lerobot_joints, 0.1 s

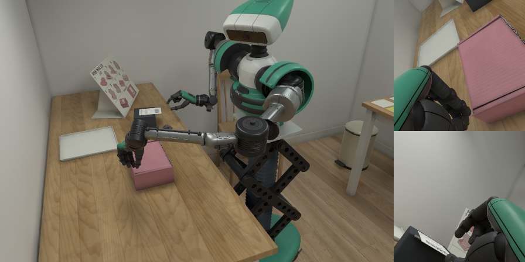R joints 40 104 -112 135 -82 -91 145, 300 -396 952, 87 -19 -46, 45 -10 89, 14, tips 15 26 124, 15 67 125, 6 43 74, -10 40 66, -21 39 60. L joints 83 40 -77 70 115 -68 -60, 576 129 983, 2 -9 -100, -13 99 -9, 0, tips 14 -39 123, 21 -48 125, 4 -49 125, -13 -51 122, -28 -53 109. Torso joints 284. Base. Camera 685 1074 1605, -30 -83 -47, -94 35 -2
{"right_j1.pos": 39.9, "right_j2.pos": 103.7, "right_j3.pos": -112.5, "right_j4.pos": 134.6, "right_j5.pos": -82.4, "right_j6.pos": -91.0, "right_j7.pos": 145.4, "right_grip.pos": 15, "right_thumb_x.pos": 14.9, "right_thumb_y.pos": 26.2, "right_thumb_z.pos": 124.1, "right_index_x.pos": 15.5, "right_index_y.pos": 66.8, "right_index_z.pos": 125.2, "right_middle_x.pos": 6.2, "right_middle_y.pos": 43.4, "right_middle_z.pos": 74.1, "right_ring_x.pos": -10.3, "right_ring_y.pos": 40.3, "right_ring_z.pos": 66.4, "right_little_x.pos": -21.1, "right_little_y.pos": 39.0, "right_little_z.pos": 59.9, "left_j1.pos": 83.2, "left_j2.pos": 39.9, "left_j3.pos": -76.9, "left_j4.pos": 70.5, "left_j5.pos": 114.8, "left_j6.pos": -67.7, "left_j7.pos": -59.9, "left_grip.pos": 0, "left_thumb_x.pos": 13.7, "left_thumb_y.pos": -39.1, "left_thumb_z.pos": 122.9, "left_index_x.pos": 21.2, "left_index_y.pos": -48.0, "left_index_z.pos": 124.8, "left_middle_x.pos": 4.2, "left_middle_y.pos": -49.0, "left_middle_z.pos": 124.6, "left_ring_x.pos": -12.8, "left_ring_y.pos": -51.2, "left_ring_z.pos": 122.0, "left_little_x.pos": -27.8, "left_little_y.pos": -52.9, "left_little_z.pos": 108.7, "t1.pos": 283.6, "forward.pos": 0.0, "left.pos": 0.0, "turn_left.pos": 0.0}

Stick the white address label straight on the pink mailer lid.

{"right_j1.pos": 40.4, "right_j2.pos": 100.4, "right_j3.pos": -112.4, "right_j4.pos": 131.3, "right_j5.pos": -81.5, "right_j6.pos": -91.9, "right_j7.pos": 145.5, "right_grip.pos": 13, "right_thumb_x.pos": 14.9, "right_thumb_y.pos": 28.2, "right_thumb_z.pos": 124.1, "right_index_x.pos": 15.5, "right_index_y.pos": 65.8, "right_index_z.pos": 125.2, "right_middle_x.pos": 6.2, "right_middle_y.pos": 43.4, "right_middle_z.pos": 74.2, "right_ring_x.pos": -10.3, "right_ring_y.pos": 40.4, "right_ring_z.pos": 66.5, "right_little_x.pos": -21.5, "right_little_y.pos": 38.9, "right_little_z.pos": 60.2, "left_j1.pos": 83.2, "left_j2.pos": 39.7, "left_j3.pos": -76.9, "left_j4.pos": 70.3, "left_j5.pos": 114.8, "left_j6.pos": -67.8, "left_j7.pos": -60.0, "left_grip.pos": 0, "left_thumb_x.pos": 15.1, "left_thumb_y.pos": -42.2, "left_thumb_z.pos": 122.7, "left_index_x.pos": 21.4, "left_index_y.pos": -49.5, "left_index_z.pos": 125.0, "left_middle_x.pos": 4.2, "left_middle_y.pos": -48.7, "left_middle_z.pos": 124.4, "left_ring_x.pos": -12.8, "left_ring_y.pos": -51.2, "left_ring_z.pos": 122.1, "left_little_x.pos": -27.9, "left_little_y.pos": -52.9, "left_little_z.pos": 108.7, "t1.pos": 283.6, "forward.pos": -0.1, "left.pos": 0.0, "turn_left.pos": 0.0}
